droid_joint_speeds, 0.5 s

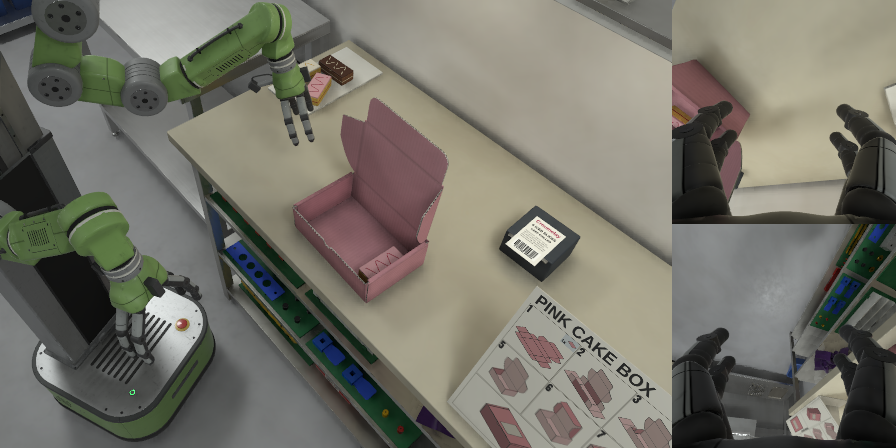R joints -6 -29 88 66 56 -145 -27, 491 -161 1047, 24 0 -97, 0 100 0, 120, tips 18 -68 147, 18 68 147, -18 68 147, -18 -68 147. L joints 40 -25 82 63 64 -135 -44, 444 430 1011, 30 -3 -95, -47 86 -18, 113, tips 18 65 147, 18 -64 147, -18 -64 146, -18 64 146. Torso joints 759. Base. Camera 951 -471 1958, -25 56 -79, 90 44 2

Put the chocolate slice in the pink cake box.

[0.00, -0.01, 0.01, -0.01, -0.01, 0.02, -0.01, 0.04, 0.000, 0.000, 0.000, 0.000, 0.000, 0.000, 0.000, 0.000, 0.000, 0.000, 0.000, 0.000, 0.46, 0.64, -0.34, -0.38, -0.29, 0.22, -0.02, 0.10, 0.000, 0.000, 0.000, 0.000, 0.000, 0.000, 0.000, 0.000, 0.000, 0.000, 0.000, 0.000, 0.001, 0.000, 0.000, 0.000]
